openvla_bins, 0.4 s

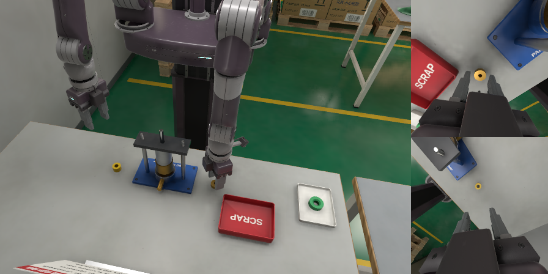R -321 -52 823, -4 70 72, -57 57 -59, 46. L 34 138 899, -5 70 71, -37 -67 64, 42. Base. Camera 1596, 5 -70 -71

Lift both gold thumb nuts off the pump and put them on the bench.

122 127 125 126 167 166 124 151 91 76 129 117 118 189 128 128 128
